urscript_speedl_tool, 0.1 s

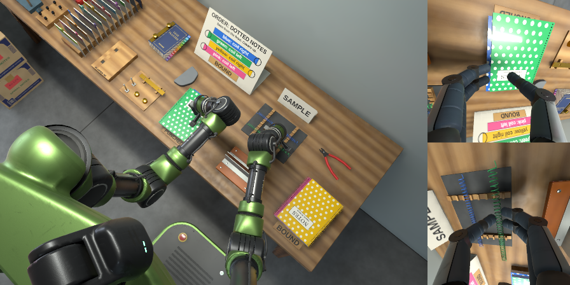R 217 1270 469, 11 98 14, -66 18 -73, 8, tips 0 -13 145, 12 12 146, -12 13 146. L -59 1225 556, -16 98 13, -76 -21 62, 29, tips 0 24 145, 12 -23 147, -12 -23 147. Base. Camera 1336, -1 94 35, 100 1 0

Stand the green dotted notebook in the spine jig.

speedl(in_tool([0.052, 0.013, -0.092, 0.00, 0.00, 0.00]), a=5) # right
rq_move(255) # right
set_thumb([0.000, 0.000, 0.000]) # right
set_index([0.000, 0.000, 0.000]) # right
set_middle([0.000, 0.000, 0.000]) # right
speedl(in_tool([0.000, 0.000, 0.000, 0.00, 0.00, 0.00]), a=5) # left
rq_move(195) # left
set_thumb([0.000, 0.000, 0.000]) # left
set_index([0.000, 0.000, 0.000]) # left
set_middle([0.000, 0.000, 0.000]) # left
set_base([0.000, 0.000, 0.00])
